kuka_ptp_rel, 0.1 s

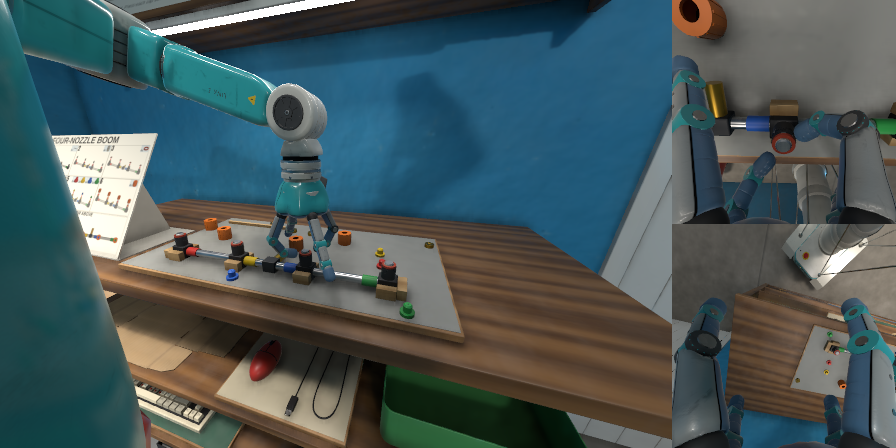R joints 123 34 -79 78 123 -98 -18, 418 -21 360, 0 0 -100, 0 100 0, 126, tips 0 -73 123, 72 0 123, 0 72 123, -72 0 123. L joints 69 89 -80 130 -94 71 43, 338 356 62, 0 0 -100, 97 -23 0, 29, tips 0 21 111, 91 0 113, 0 -21 111, -89 0 114. Torso joints 420. Base. Head 47 19. Camera 141 68 235, 64 69 -33, 73 -68 0

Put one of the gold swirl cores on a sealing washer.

L: PTP_REL {A1 0.21, A2 0.31, A3 0.21, A4 0.06, A5 0.44, A6 0.22, A7 -0.27}
L: GRIP(29.4)
L: SET_ring({ring_x -1.1, ring_y 0.0, ring_z -0.9})
